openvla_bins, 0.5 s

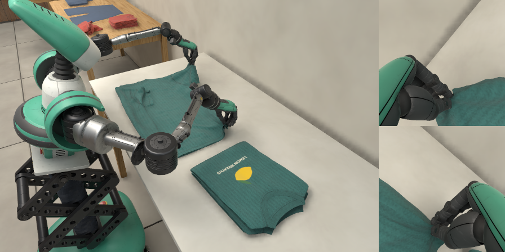R 155 -20 1227, 14 76 64, 88 -40 28, 0, tips 16 39 125, 23 51 126, 7 49 126, -13 47 121, -27 49 109. L 13 -343 1559, 12 76 64, -98 20 -5, 0, tips 15 -41 125, 22 -53 127, 2 -48 124, -12 -47 121, -28 -49 109. Base. Camera 793, -4 -80 -60

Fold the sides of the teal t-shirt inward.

125 126 124 133 134 119 0 128 128 128 128 128 128 128 128 128 128 128 128 128 128 128 121 124 120 137 138 114 0 128 128 128 128 128 128 128 128 128 128 128 128 128 128 128 128 128 128
